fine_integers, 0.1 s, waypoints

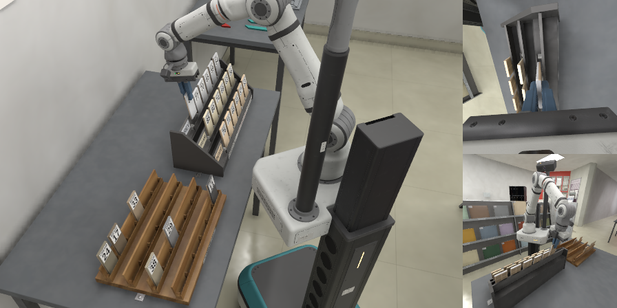R 458 318 238, -12 -17 -98, 59 78 -21, 6. Base. Camera -706 648 1113, 66 -28 -69, -38 -92 1
45773,31829,23838,-9657,-29055,3063,623,0,0,0

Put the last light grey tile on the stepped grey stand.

45543,31505,21314,-9637,-29169,3049,23,-122,2,0
